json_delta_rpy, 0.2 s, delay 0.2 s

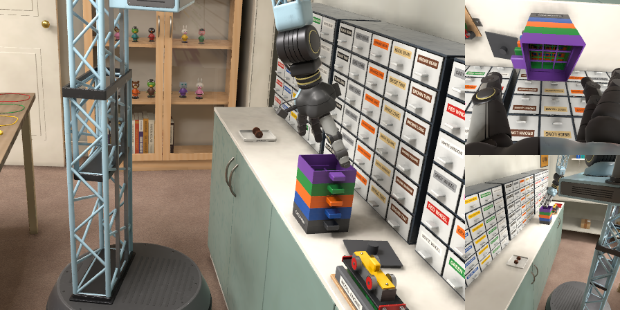R 617 -411 225, 39 10 -92, -27 96 -1, 152, tips 0 -93 176, 30 125 156, 0 90 178, -30 125 157. Camera 434 -1727 674, -4 94 -35, 100 7 6

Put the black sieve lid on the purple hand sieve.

{"arm": {"position": {"x": 0.2, "y": -0.5, "z": 0.4}}}
